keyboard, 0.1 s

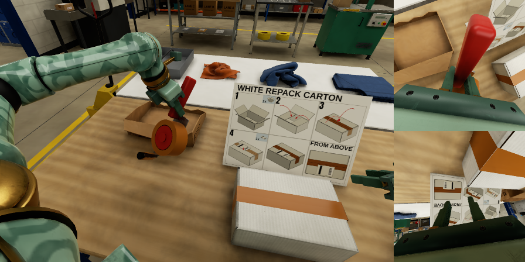R 424 407 290, -21 72 67, -95 1 -30, 40. L -59 339 485, 31 92 24, 65 -2 -76, 22. Base. Head 38 41. Camera 573, 0 66 75, 100 0 0

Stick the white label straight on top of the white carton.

L> a8 f19 s13 k2 e4 j5 x22
